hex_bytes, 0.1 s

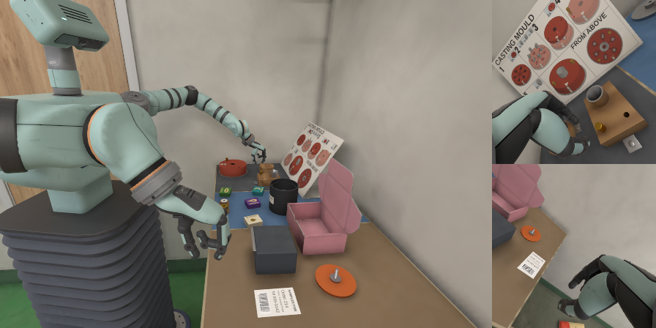R -58 245 270, 0 100 0, 99 0 -11, 11, tips 12 23 104, 13 56 105, 5 37 62. L 68 410 1094, 0 100 0, -95 0 -30, 14, tips 13 -20 104, 12 -58 106, 5 -36 62. Base. Camera 509, 0 36 93, 100 0 0

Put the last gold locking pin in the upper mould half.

800800800800800800DBD8008008008008008008008008008437D780080580B812D39800800800800800800800800800800800800
